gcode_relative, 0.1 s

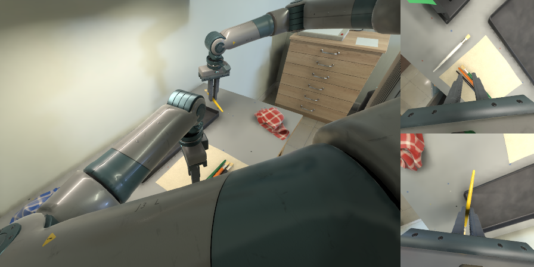R 658 -227 877, 10 -6 -99, 52 85 1, 12. L 445 179 876, 1 0 -100, 83 -56 0, 29. Base. Camera 194 431 1378, 48 -56 -67, -79 -61 -5

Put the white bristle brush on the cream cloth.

T1 G91 G1 X-15.5 Y8.7 Z2.0 A0.0 B0.0 C-4.0 S8.1
T2 G91 G1 X1.0 Y6.6 Z-0.3 A0.1 B0.1 C-3.9 S31.7
